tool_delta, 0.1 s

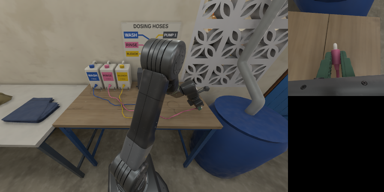R 392 487 500, 57 82 9, 17 -1 -99, 16. Base. Camera 553, 0 61 79, 100 0 0

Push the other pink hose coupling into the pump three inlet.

R493471474511499485484 B500500500
